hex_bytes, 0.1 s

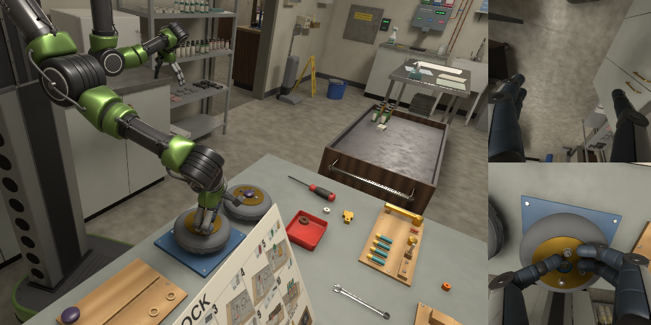R -25 574 634, 0 100 0, -30 0 -95, 19, tips 0 -19 129, 12 17 130, -12 17 130. L -309 454 1500, 7 99 12, -92 1 40, 126, tips 0 75 145, 12 -74 147, -12 -74 147. Base. Camera 648, 6 50 86, 99 -12 0

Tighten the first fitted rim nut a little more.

800800800800800800E6780083F7FF8007BF8018007BE800800800800800800800000800800800800800800800800800800800800
